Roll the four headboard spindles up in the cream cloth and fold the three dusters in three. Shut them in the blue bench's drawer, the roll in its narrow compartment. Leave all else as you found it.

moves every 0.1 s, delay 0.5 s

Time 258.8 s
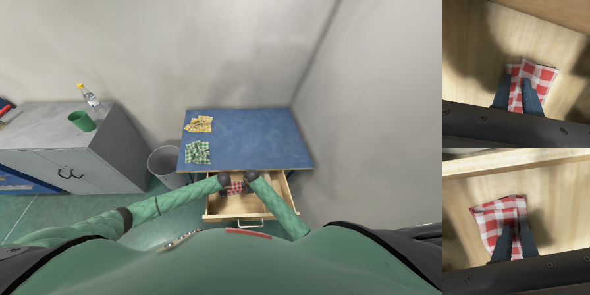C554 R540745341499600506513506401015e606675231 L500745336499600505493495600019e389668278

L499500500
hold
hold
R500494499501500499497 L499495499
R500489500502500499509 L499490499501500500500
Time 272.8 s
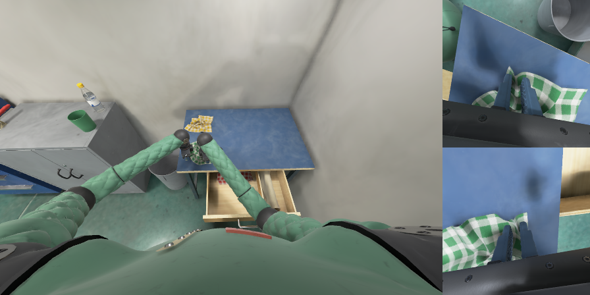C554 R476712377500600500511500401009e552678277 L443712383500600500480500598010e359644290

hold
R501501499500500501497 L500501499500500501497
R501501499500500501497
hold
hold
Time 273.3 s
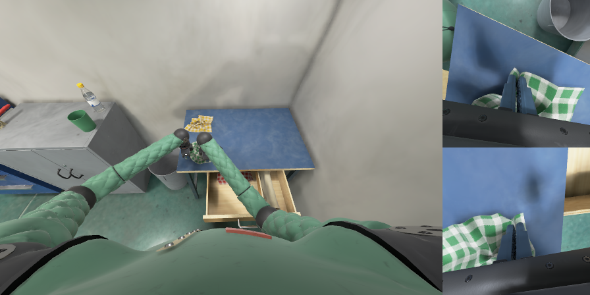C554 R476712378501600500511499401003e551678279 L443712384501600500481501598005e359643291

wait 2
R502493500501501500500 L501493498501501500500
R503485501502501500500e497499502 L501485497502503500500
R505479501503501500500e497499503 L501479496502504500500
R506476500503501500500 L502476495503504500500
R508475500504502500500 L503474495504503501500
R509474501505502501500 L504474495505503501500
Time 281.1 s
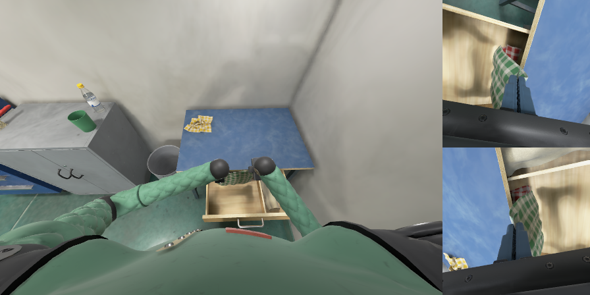C554 R543690347499593538506538408002e612672226 L495690345499593537495463593002e377659287

hold
hold
hold
hold
hold
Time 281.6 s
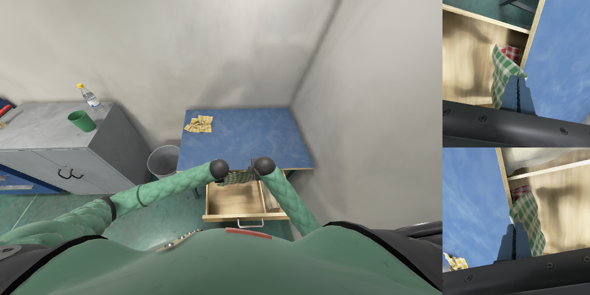C554 R543690347499593538506538408002e612672226 L494690344499593537495463593002e377659287

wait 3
R499504500500501500500 L499505502
R499510501 L499511504
R500512501500501501500 L499512503500501500500
R500510500 L500510500
R500509497 L500509497500501500500
R500508494499500500500 L500508494499500500500
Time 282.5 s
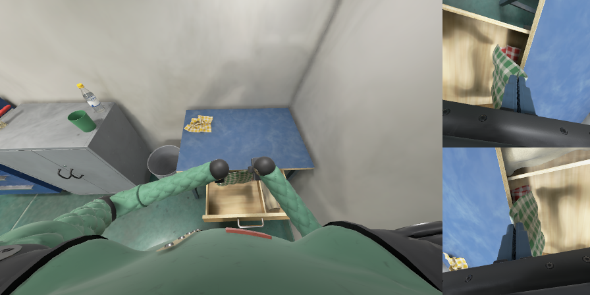C554 R543690347499593538506538408002e612672226 L494690344499593537495463593002e377659287

R500507491 L499507492499500500500
R500507489499500500500 L500507490499500500500
R500507488499500500500 L500506489499500500500
R500506488498500499500 L500506488498500500500
R500505488 L500506487
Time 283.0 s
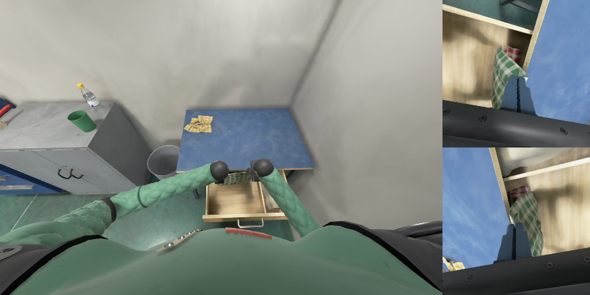C554 R543696348498593537504537407002e611672224 L494697345499593537496463593002e376659285

R500505488498500500500 L500506487498500500500
R500506487e498500491 L500506487
R500507487498500500500 L500506487498500500500
R500507487 L501507487
R500508487498500500500 L501508487498500500500
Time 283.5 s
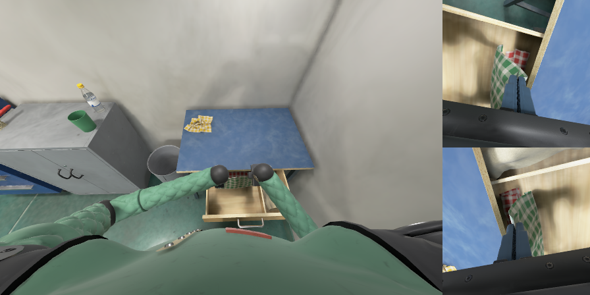C554 R543701343499594535504535406002e612671220 L494701341499594535496465594002e376660282

R500509487 L500509487498500500500
R500509488498500500500 L500509488498500500500
R500510487498500499500 L500510488498500499500
R500511487498500499500 L500511487e498500496
R500512487498500500500 L500513487498500500500e499500496
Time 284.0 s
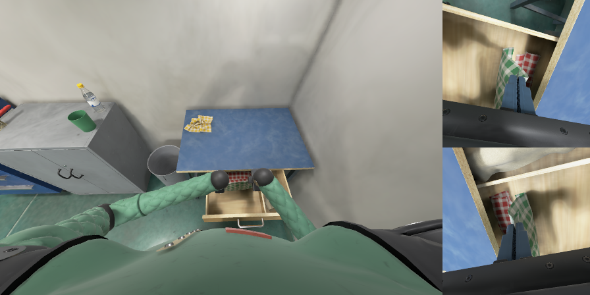C554 R543704336499595532504532405002e613670215 L495705334499595532496468595002e376662279

R500512488498500500500 L500513487
R501513487498500500500 L500513487498500500500
R501513487498500500500 L500512488498500500500
R500508492 L500507493
L499502497
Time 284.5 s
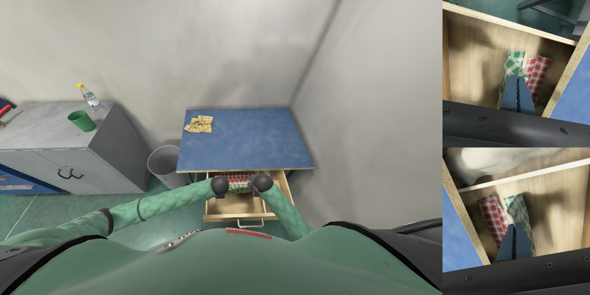C554 R544710330499596529504529404002e613669210 L495710328499596529496471596002e375663275

L499500499
hold
hold
hold
L499498499
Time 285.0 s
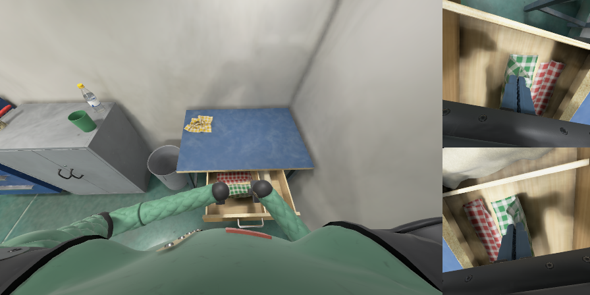C554 R544717325499597526504526403002e614667206 L495717323499597526496474597002e376664272

hold
hold
hold
hold
R499505503502500500500 L499505502501500500500
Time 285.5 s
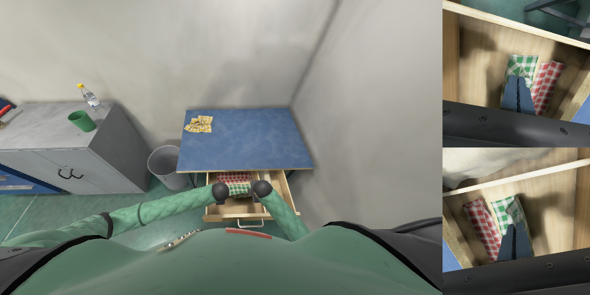C554 R544717325499597526504526403002e614667206 L495718323499597526496474597002e376664272

R499512507503499500500e496503502 L499512505503499500500
R499514508503499499500 L500514507504499499500
R499513509504499499500 L500514507504499499500
R499513511504499500500 L499513508504499500500
R499513511503499500500 L499513509503499500500
R499513511503499500500 L499513511503499499500
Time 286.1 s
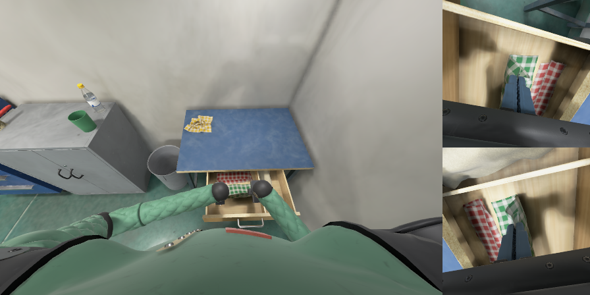C554 R544718325499596527504527404002e614667206 L495718323499597526496474596002e376664272

R499512512503499500500 L499512511503499499500
R499511512503499500500 L499511511504499500500
R499509512504499500500 L499510511504499500500
R499508511 L499508510
R499507510502499500500 L499507509502499500500
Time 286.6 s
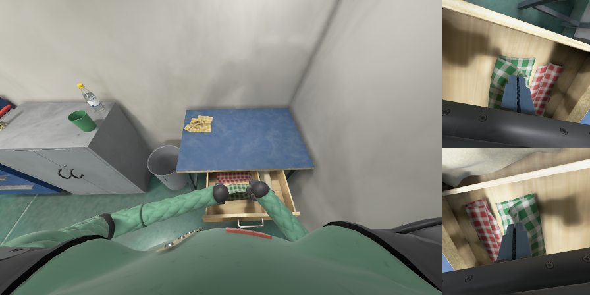C554 R544726331499595532506532406002e613669208 L495726328499595532494468594002e377665271

R499507511502499500500 L499507510
R499506511e493505507 L499507509502500500500
R499505510502500500500e493505507 L499504509502500500500
R499504508502500499500e496503507 L499504508
R500501504e498501506 L499502505501500499500
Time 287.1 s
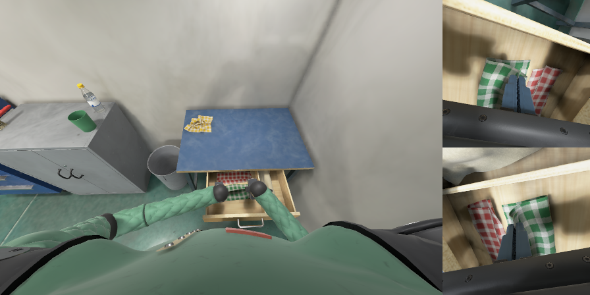C554 R543732337499593537508537408002e611670211 L495732333499593537492463593002e378666271

Re499501503
R500499500
hold
hold
R500501496498500500500 L500501497498500500500
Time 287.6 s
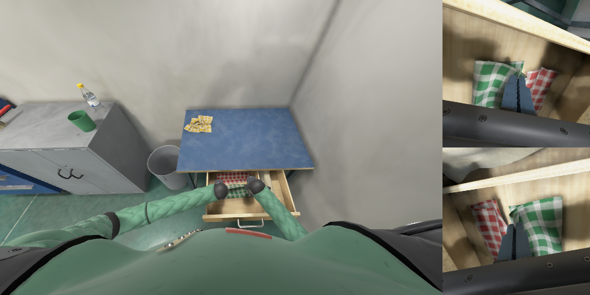C554 R543736343498592540508540409002e609672215 L494736339498592540492460591002e380666273

R501503492496501500500 L501503495496501501500
R501504491494501500500 L501503494494501501500
R500504491494501501500 L500504493494501500500
R500504491494501500500 L500505492494501500500
R501505490494501500500 L501506492494501500500
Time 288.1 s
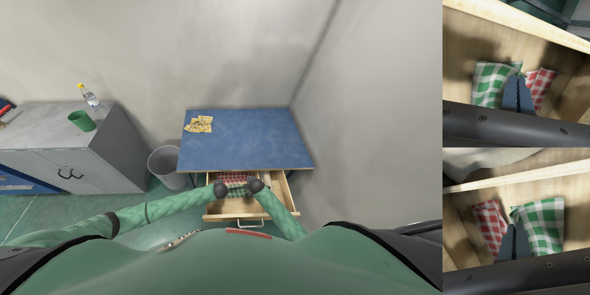C554 R543736344499591540509540409002e609672215 L494737340499592540492460591002e379666273

R501505490494501500500 L501505492494500500500
R501505491494500500500 L500505491494500499500
R500503493 L500503493
hold
hold
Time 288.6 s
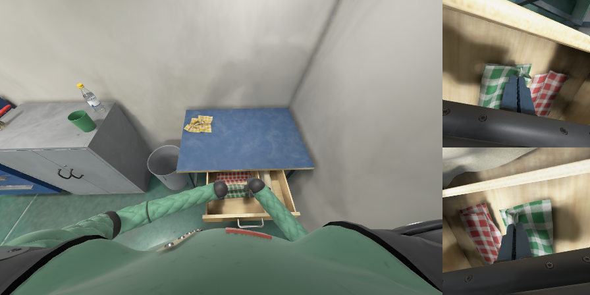C554 R543739340499595531507531405002e609672216 L495739336499595531494469595002e380666273

hold
hold
R500500498500501500510 L500499498500500500510
R500500495500501500515 L500500495500500500516
R500500494 L500500494
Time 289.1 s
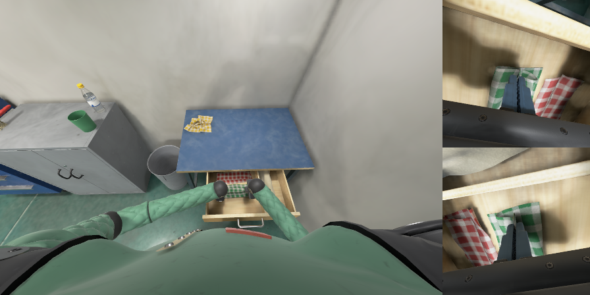C554 R544742336499597524507524403002e609672216 L495742333500597524494476597002e381666273

R500499494500500500509 L500500494500500500520
R500499494 L500499495
R500499494500500500509 L500499495500500500509
R499499495 L500499495
R499499495500499500509 L500499495500500500509
R500499495 L499499495
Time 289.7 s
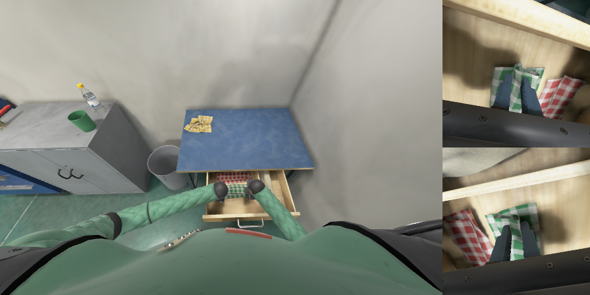C554 R544742335499597524506524403017e609672215 L495742332500597524494476597018e381667272

R500498495 L499499495
R500496496501500500500 L500496495501500500500
R500493496e498500495 L500493495e498498503
R500488495502501500500 L499488495502500500500
R499484495 L499484496
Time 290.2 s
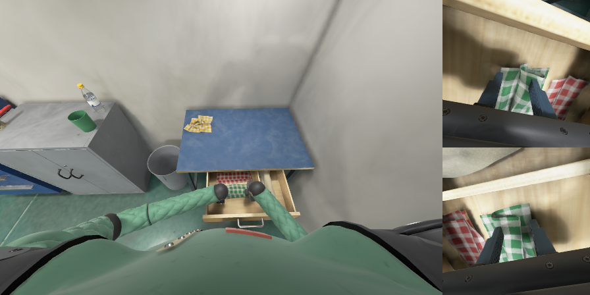C554 R544742333499597524506524403044e610671213 L495742330500597524494476597044e381667271

R499481496502500500500 L500481496502500500500
R500479498502499500497 L500479498502500501497
R500475500503500500500 L499475500503500501500
R499472502504500500500 L499472502504500500500
R498468503505500500500 L498468504505500500500
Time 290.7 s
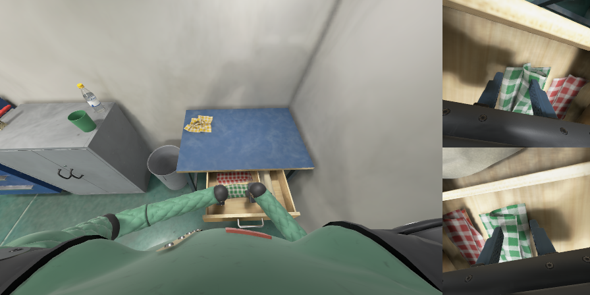C554 R544740330499597526506526403044e610670210 L495740328499597525494475597044e379666271

R498467504504500500500e500500501 L498467504504500500500
R498477503503500500500 L499477503503500500500
hold
hold
hold
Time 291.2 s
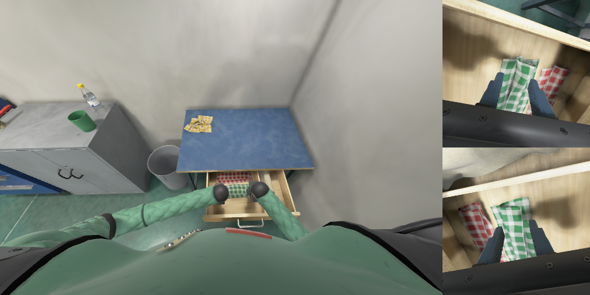C554 R544728330499595530506530405041e613668208 L495728327499595530494470595041e377665271

R500510508495501500496 L502510508495501500496
R499521516491501499493 L504521517491501500494
R499524519489501499500 L504524521489501500500
R499522515489501500500 L503522519489501499500
R500520511489501500500 L503521513489501499497
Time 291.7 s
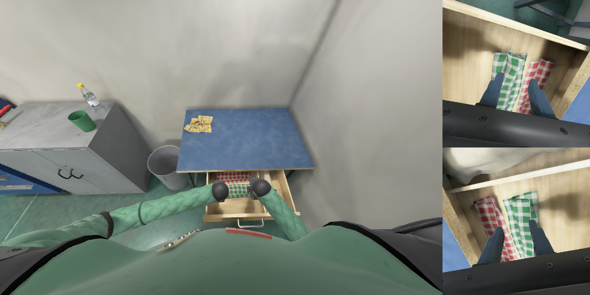C554 R544719332498594534506534406041e614668208 L495719329499594534494466594041e376664273

R499518508490500500500 L501518509490501499500
R499516506492500500500 L500516506492500500500
R499515505495500500497e489505514 L499515505495500500500
R499514503496500499500 L500514503497500500500
R499511502497500499500 L499512502497500499500
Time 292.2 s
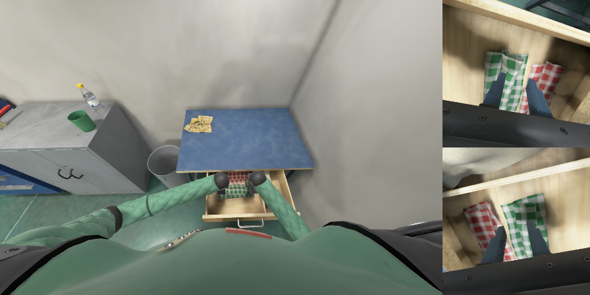C554 R543730339499598518504518402034e609673219 L497730337500598518495482598032e381665278

R500509501 L499510500
R500508499 L499507500
R499506499 L500506499
R499504499 L500504499
R500502499 L500502499
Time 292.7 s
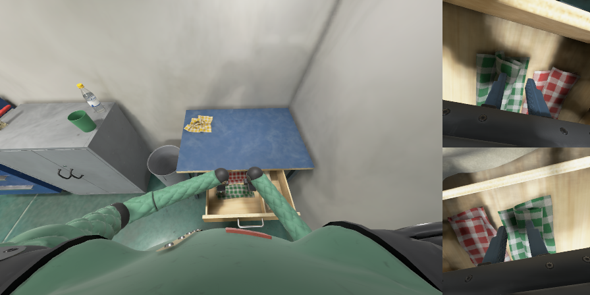C554 R543739342500600506504506400031e604676228 L497739340500600506496494600032e386665281

hold
hold
hold
R499501499 L499501499
R499503499 L499503499
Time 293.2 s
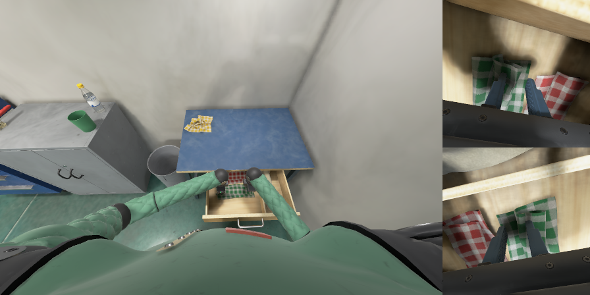C554 R543743342500600505504505400031e603676229 L497743340500600505496495600032e387666281

R500503499 L499503499
R500502499500500500495 L500502499500500500495
R500502498 L500501498
R500501498500500500493 L500501497500500500493
R500501497500500500492 L500501496500500500494
R500501497500500500493 L500501496501500500493
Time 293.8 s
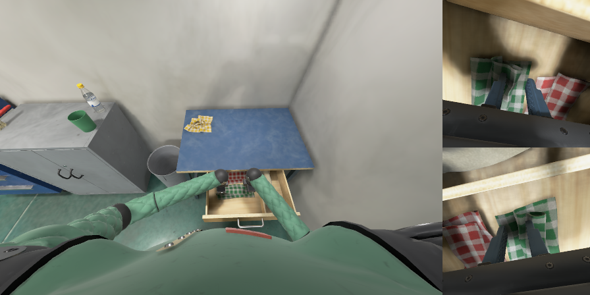C554 R543744342500600505504505400031e603676229 L497744341500600505496495600032e387666281

R500501496 L500501496
R500501496501500500496 L499501496500500500495
R500501495 L499501495
R500501495500500500496 L500501495500500500497
R500501495 L500501495
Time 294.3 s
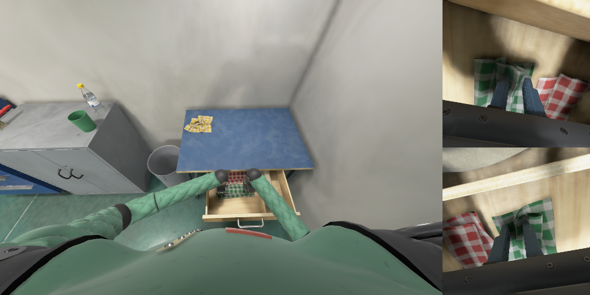C554 R543745342500600505504505400017e603676229 L497745340500600505496496600018e387666281

R500501496500500500497 L499501496500500500497
R500501496 L499501496
R500501497500500500497 L499501497501500500497
R500501497 L499501497
L499501497
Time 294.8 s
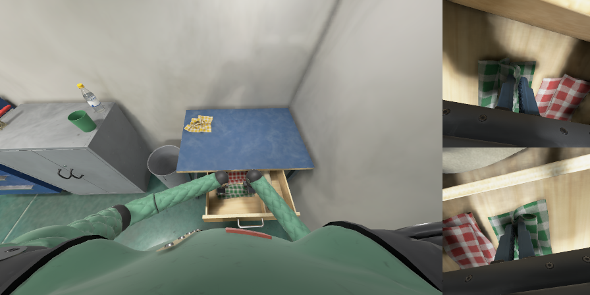C554 R543745340500600505504505400008e604676228 L497745338500600505496495600010e387667280

hold
hold
hold
R501494498 L499495498
R501488497 L498489497
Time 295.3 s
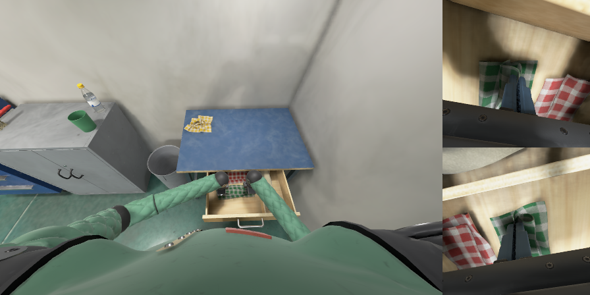C554 R543745339500600505505505400002e604675227 L497745337500600505496495600002e387667279

R501485498 L498485497
R500485497e499500499 L499485497
R500485497 L500485497
R500486496 L499486496
R501487496 L499487495
R500488495 L500488495
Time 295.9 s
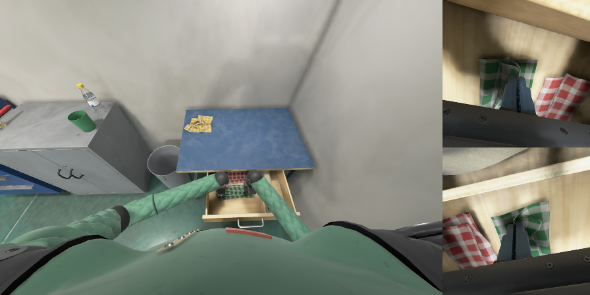C554 R544743338500600505505505400002e605675226 L497743336500600505496495600002e386666279

R500488495 L500488494
R500488494 L500488494e497498504
R500487494 L499488493
R500487494 L499487493
R500487493 L500487492
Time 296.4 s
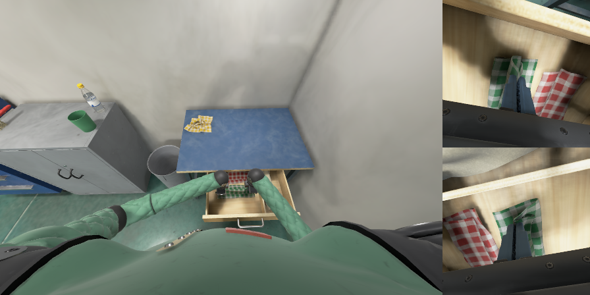C554 R544736337500600505505505400002e606674225 L497736335500600505496495600002e384666279

R500487491 L500487491
R500486491 L500486489
R500487491 L500487490
R500491494 L500492494
L500497497
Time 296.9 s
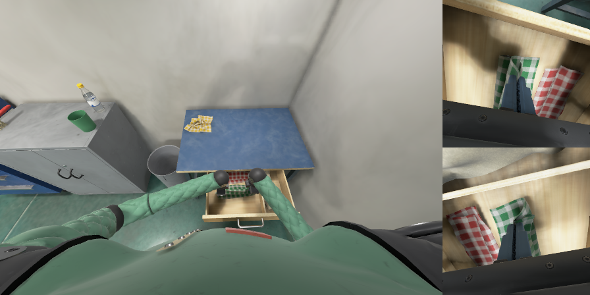C554 R544729334500600505505505400002e608673223 L497729332500600505496495600002e382665279

hold
hold
hold
hold
R499499498 L499499498499500500500
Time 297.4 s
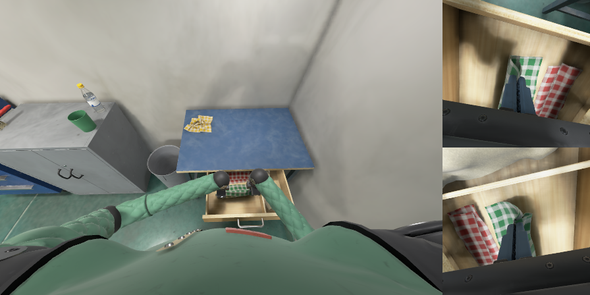C554 R544723330500600505505505400002e610672220 L497723328500600505496495600002e380664278

R500503492497500500500e495502499 L500501491496500500500
R500506485493500500500 L501504483493500500500
R500508480491501499500 L501506478491500500500
R500507481491500499500 L500506479491500499500
R500505488494500500500 L500503487494500499500
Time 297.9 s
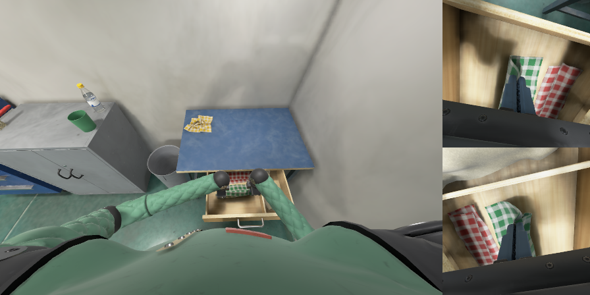C554 R544723330500600505504505400002e610672220 L497723327500600505496495600002e380664278

R500501496 L499500495
hold
hold
R499497502502500500500 L499495504502500500500
R499495504504500500500 L498491507505500501500
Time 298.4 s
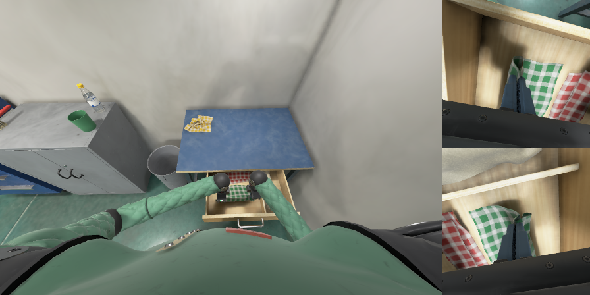C554 R545727323501600492504492400002e609673219 L497726319501600492496508600002e381666275

R500496506506500500500 L498492509506500501500
R500498509506500500500 L499495511506500500500
R499501511505500500500 L499499513505500500500
R499504514504500500500 L499503516504500500500
R499506515504500500500 L499507517504500500500
R499507514504500500500e494503507 L499509516504500500500
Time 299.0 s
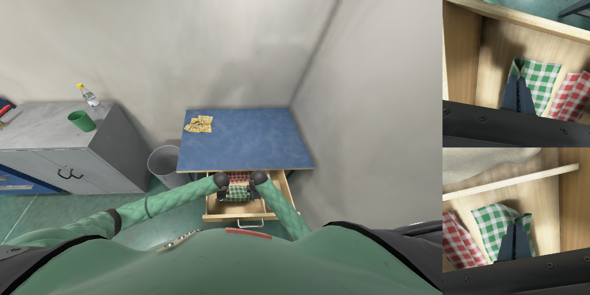C554 R544727324500600494504494400002e609672219 L497725320500600494496506600002e381665276

R499508512 L499509514
R499507510 L499509512
R499507508 L498509511
R499508507 L499509509
R499508506 L499510508
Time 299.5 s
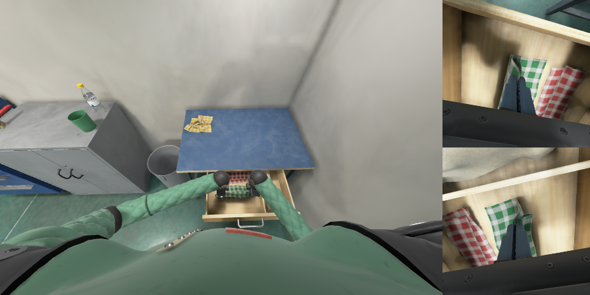C554 R544728330500600503504503400002e609673221 L497726328500600503496497600002e381665278

R499508506 L499510507
R499509505 L499511506
R499509504 L500511504
R500510502 L499511503
R500510502 L499512503
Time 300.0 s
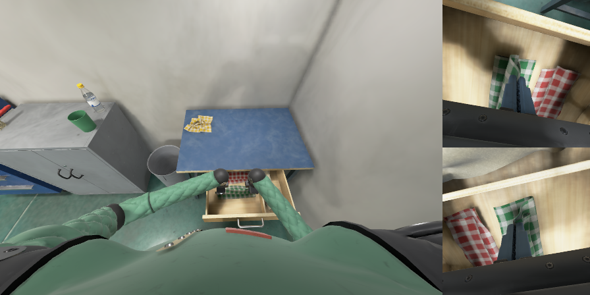C554 R544733336500600505504505400002e607674224 L497731335500600505496495600002e383665280

R500511502 L500513503
R499510502 L500511502
R499506501 L499506500
L499502499
hold
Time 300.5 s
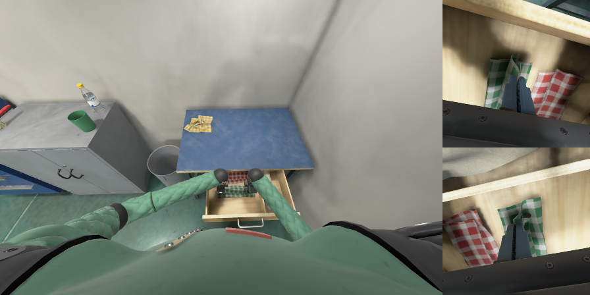C554 R544739338500600505504505400002e606675226 L496738338500600505496495600002e384665281

hold
R500491497e498501499 L500489497
R500483495e500500497 L500480495
R500480492e502498496 L499477492
R500482489 L500480488
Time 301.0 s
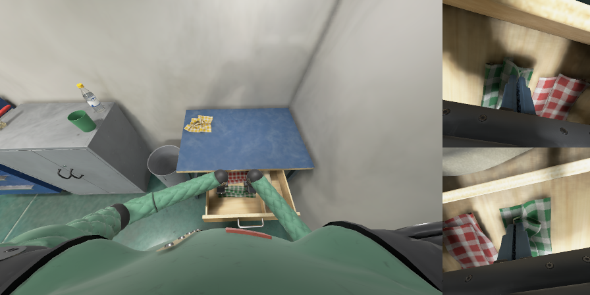C554 R544743339500600505504505400002e605675227 L496743339500600505496495600002e386666280

R500485485 L501482483
R501487483 L501484478
R501488480 L501487475
R501492477 L500491473
R500497477 L500498474
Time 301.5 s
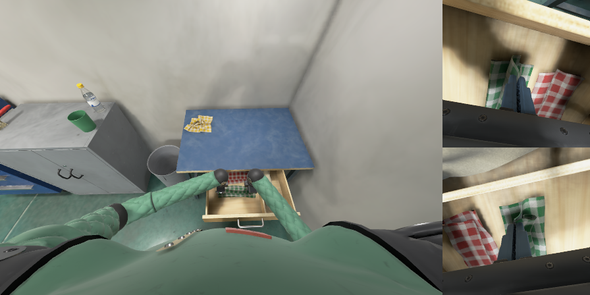C554 R544738338500600505504505400002e605675225 L496737337500600505496495600002e384665280

R500503478 L501504475
R501507480e501497483 L501508477
R501508481 L501510479
R500507484 L501510483
R500505489500500500510 L500507488500500500510
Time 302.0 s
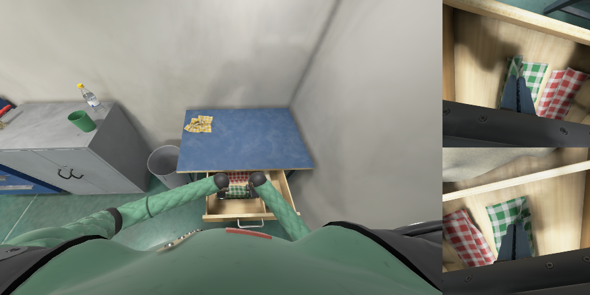C554 R544732328500600505504505400002e609672218 L497729326500600505496495600002e381665276

R500503494 L499503493
R500500497500500500522 L499500496500500500522
R499499498 L500499498
R499499498
hold
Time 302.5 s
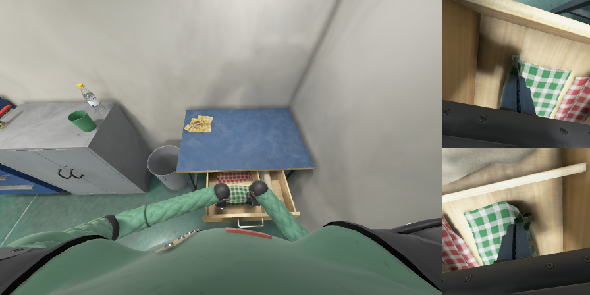C554 R545735319500600505504505400002e611670209 L497734315500600505496495600002e380667270

R500498499501500500512 L499499499500500500512
hold
R500497499500500500500 L500497499
R499490500 L500491500
R499481502 L500484502
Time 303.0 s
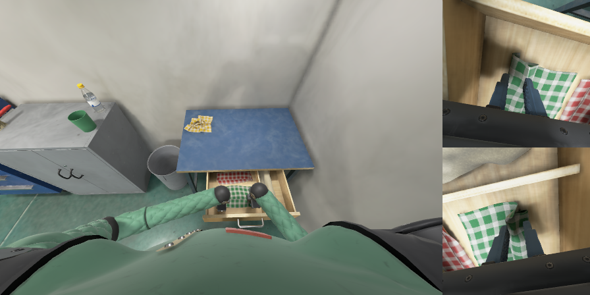C554 R545736317500600505504505400024e611669208 L497735313500600505496495600024e380667268

R499477504 L499480505
R500477505 L499480507
R500485509e496504510 L499488510
R500494513499500500500 L499495514
R499499518 L498499520
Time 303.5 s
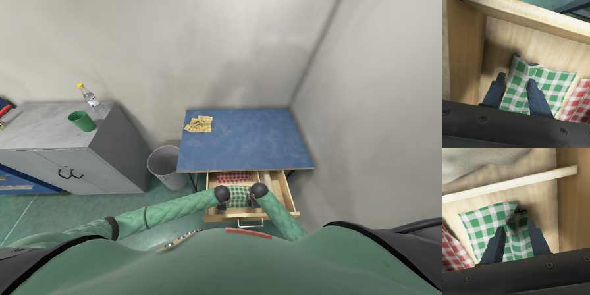C554 R545735317500600505504505400036e612669208 L497733313500600505496495600036e380667269

R500499523 L498499526499500500500
R501499529 L498499531
R502499529499500500500 L499498532
R501499519 L499499521
hold
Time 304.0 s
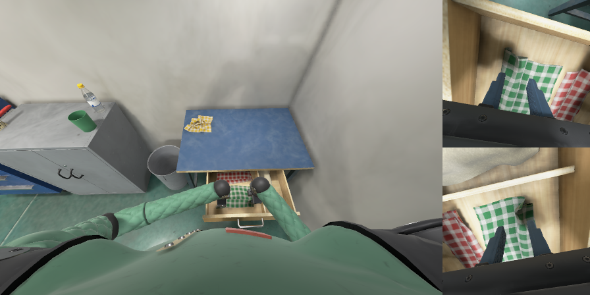C554 R545726322500600505504505400036e611670212 L497726318500600505496495600036e380666272

L499498499
hold
R500498499
hold
L499500501
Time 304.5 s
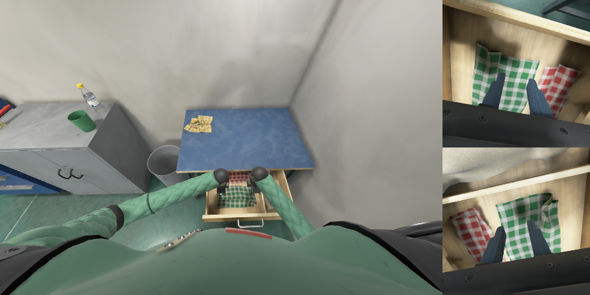C554 R546727334500600503504503400036e609673223 L497727332500600503496497600036e382665279

R500500500 L499500501
R500499500
hold
hold
hold
